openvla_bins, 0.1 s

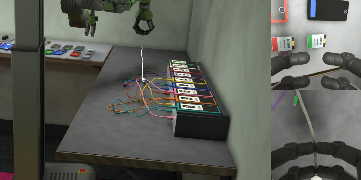R 46 -317 2004, -2 87 49, -95 -17 27, 0, tips 18 -8 131, 18 6 131, -18 8 130, -18 -8 131. L -290 -364 2289, -5 74 67, 6 -67 74, 15, tips 19 16 130, 18 -16 130, -18 -16 130, -18 15 130. Base. Camera 523, 8 -95 -31

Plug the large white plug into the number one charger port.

128 128 128 128 128 128 0 128 128 128 128 128 128 128 128 128 128 128 128 128 128 128 128 128 128 31 128 128 128 128 128 128 128 128 128 128 128 128 128 128 128
